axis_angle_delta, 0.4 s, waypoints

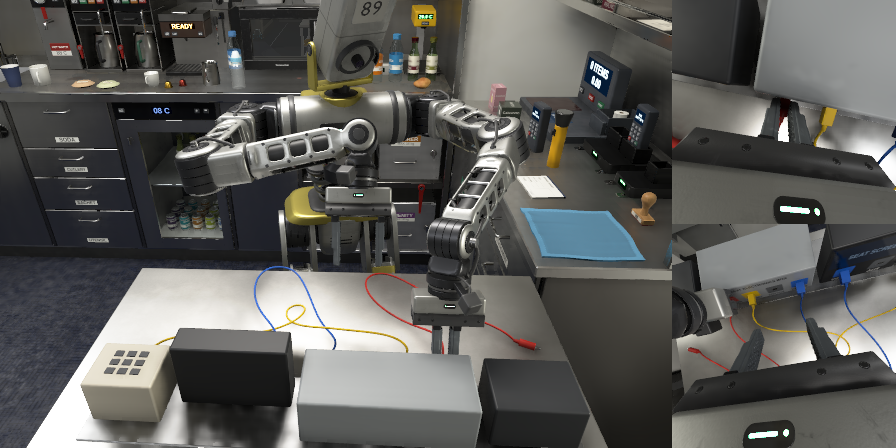R 501 -39 176, 55 -11 -83, -19 -98 -1, 60. L 637 82 49, 34 -7 -94, -20 -98 0, 12. Base. Camera 1203 -164 676, -85 11 -52, 13 99 -1

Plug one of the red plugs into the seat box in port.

right position: 0.0 0.0 0.0
left position: -0.1 0.1 0.0; rotation: 0.17 -0.67 0.72 0.1; gripper: 2.7
base: 0.0 0.0 0.0
